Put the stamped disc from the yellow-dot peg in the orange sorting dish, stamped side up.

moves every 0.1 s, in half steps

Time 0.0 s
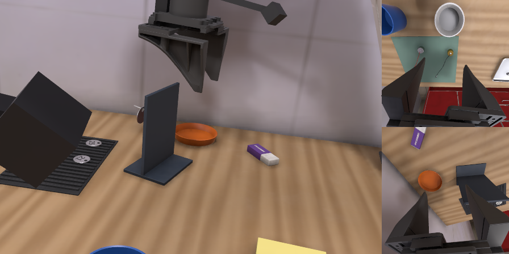C522 R510545404497600499469499405075 L469545283501600501469501405075

R500500500500500500479
R499496498498508499500
R496492495494522495473
R491478492492536500500
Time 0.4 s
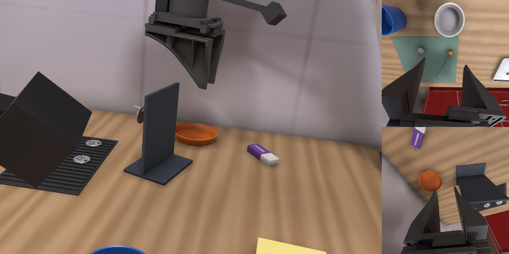C522 R511545404498600499467498406033 L469545283501600501469501405075

R481460491490550507479
R471460494488558510500
R462474497488566508500
R452484500485568506500
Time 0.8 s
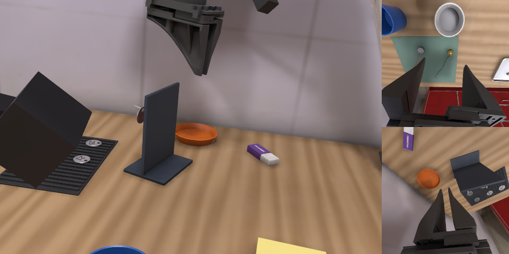C522 R507540404492600497449493414012 L469545283501600501469501405075

R442492502484568509500
R438498504484568509500
R438500502483568507500
R440500501483566505500
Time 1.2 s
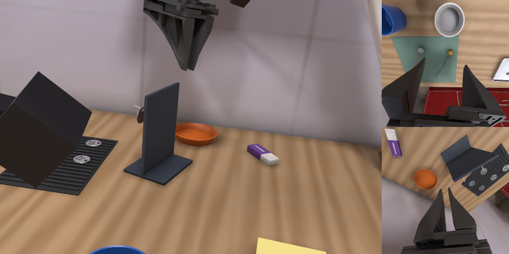C522 R502540404489599494428488431012 L469545283501600501469501405075

R437500500483566505500
R437502498482566503500
R439506499482566501500
R439510497481566499500
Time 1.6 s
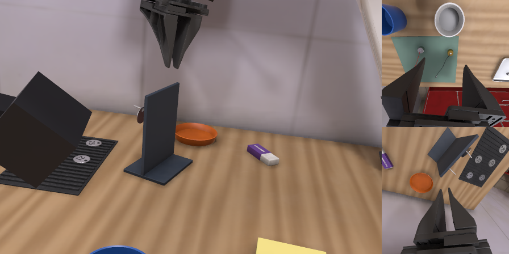C522 R496539404486599491414484452012 L469545283501600501469501405075

R438510495479568498500
R442512494479568498500
R443512492480568496500
R450514488479568492500
